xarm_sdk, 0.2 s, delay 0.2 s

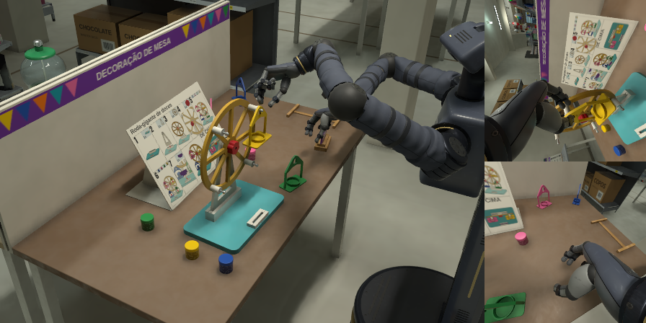R 528 -46 116, 24 40 -89, 73 -67 -11, 50, tips 15 14 124, 24 79 126, 6 79 125, -10 40 66, -21 39 60. L 593 231 360, 12 70 -71, -99 11 -6, 20, tips 15 -29 124, 23 -64 125, 6 -65 125, -10 -40 66, -21 -39 60. Base. Camera -3 1510 1049, 39 -74 -54, -88 -47 0
right.set_servo_cartesian([527.8, -46.3, 116.5, -173.2, -26.8, 44.2])
right.set_gripper_position(442)
right.move_thumb(15.0, 14.1, 124.3)
right.move_index(23.6, 79.1, 125.6)
right.move_middle(6.1, 79.0, 125.1)
right.move_ring(-9.9, 40.2, 66.3)
right.move_little(-21.4, 39.3, 59.8)
left.set_servo_cartesian([592.6, 231.1, 359.9, -175.4, 44.8, -93.1])
left.set_gripper_position(180)
left.move_thumb(15.4, -29.2, 124.1)
left.move_index(23.3, -64.5, 125.5)
left.move_middle(5.9, -64.5, 124.9)
left.move_ring(-9.7, -40.4, 65.9)
left.move_little(-21.4, -38.9, 59.6)
base.move(0.0, 0.0, 0.0)

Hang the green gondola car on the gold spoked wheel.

right.set_servo_cartesian([527.8, -46.0, 116.7, -173.2, -26.8, 44.2])
right.set_gripper_position(445)
right.move_thumb(14.2, 14.3, 124.3)
right.move_index(23.6, 79.7, 125.6)
right.move_middle(6.0, 79.4, 125.1)
right.move_ring(-9.9, 40.2, 66.4)
right.move_little(-21.0, 39.4, 59.1)
left.set_servo_cartesian([592.0, 228.7, 364.6, -175.4, 44.8, -93.1])
left.set_gripper_position(177)
left.move_thumb(15.3, -29.3, 124.1)
left.move_index(23.1, -65.1, 125.7)
left.move_middle(5.9, -64.6, 124.8)
left.move_ring(-9.7, -40.4, 66.0)
left.move_little(-21.1, -39.2, 58.8)
